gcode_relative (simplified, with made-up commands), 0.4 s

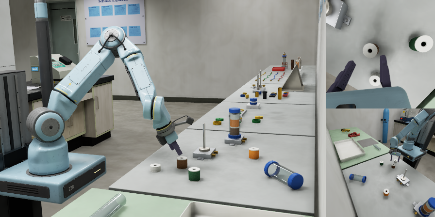R 518 157 77, 35 30 -89, 65 -76 0, 62. Camera 967 -1145 498, -35 92 -18, 93 36 -3

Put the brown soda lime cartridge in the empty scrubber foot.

G91 G1 X4.3 Y4.6 Z-13.1
